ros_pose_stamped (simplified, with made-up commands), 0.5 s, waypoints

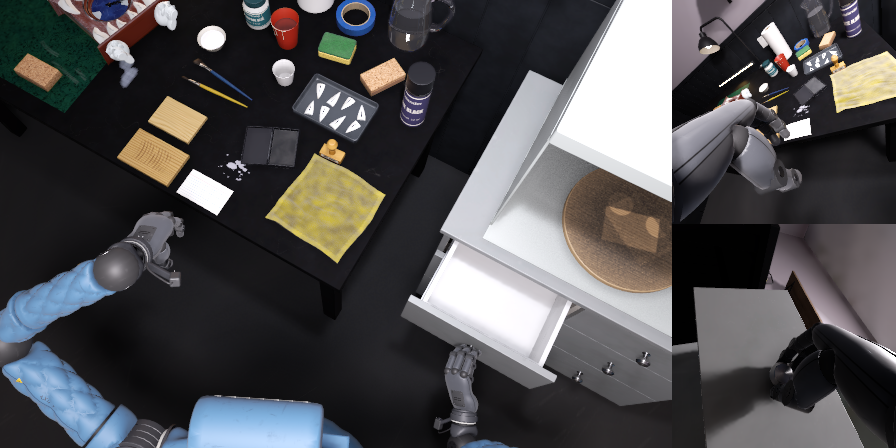R 461 -422 68, 88 -38 -27, 45 57 68, 17, tips 16 27 123, 25 66 125, 6 55 125, -13 53 121. L 540 255 451, 0 0 -100, -100 0 0, 48, tips 16 -15 123, 26 -79 125, 6 -79 124, -15 -79 121. Camera 219 -129 1598, 34 5 -94, 13 -99 -1
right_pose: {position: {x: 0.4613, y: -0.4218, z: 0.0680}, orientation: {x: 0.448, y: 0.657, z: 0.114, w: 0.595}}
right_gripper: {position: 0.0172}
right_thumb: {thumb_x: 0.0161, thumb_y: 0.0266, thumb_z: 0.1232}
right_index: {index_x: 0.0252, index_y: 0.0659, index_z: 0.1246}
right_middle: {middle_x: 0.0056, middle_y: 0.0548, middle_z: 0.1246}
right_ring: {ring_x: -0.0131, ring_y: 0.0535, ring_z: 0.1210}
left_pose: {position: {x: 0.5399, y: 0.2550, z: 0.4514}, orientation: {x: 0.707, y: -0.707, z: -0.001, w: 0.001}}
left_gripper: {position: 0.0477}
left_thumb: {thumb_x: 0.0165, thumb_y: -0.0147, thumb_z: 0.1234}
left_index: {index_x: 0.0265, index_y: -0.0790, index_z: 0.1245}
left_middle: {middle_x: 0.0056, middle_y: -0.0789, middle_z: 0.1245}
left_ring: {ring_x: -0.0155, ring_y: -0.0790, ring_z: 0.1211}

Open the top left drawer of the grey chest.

right_pose: {position: {x: 0.4344, y: -0.4091, z: 0.0686}, orientation: {x: 0.444, y: 0.657, z: 0.117, w: 0.597}}
right_gripper: {position: 0.0024}
right_thumb: {thumb_x: 0.0206, thumb_y: 0.0611, thumb_z: 0.1093}
right_index: {index_x: 0.0233, index_y: 0.0428, index_z: 0.1158}
right_middle: {middle_x: 0.0056, middle_y: 0.0429, middle_z: 0.1188}
right_ring: {ring_x: -0.0133, ring_y: 0.0534, ring_z: 0.1210}
left_pose: {position: {x: 0.5398, y: 0.2550, z: 0.4517}, orientation: {x: 0.707, y: -0.707, z: 0.000, w: 0.000}}
left_gripper: {position: 0.0482}
left_thumb: {thumb_x: 0.0164, thumb_y: -0.0148, thumb_z: 0.1236}
left_index: {index_x: 0.0262, index_y: -0.0791, index_z: 0.1245}
left_middle: {middle_x: 0.0056, middle_y: -0.0796, middle_z: 0.1247}
left_ring: {ring_x: -0.0157, ring_y: -0.0788, ring_z: 0.1211}
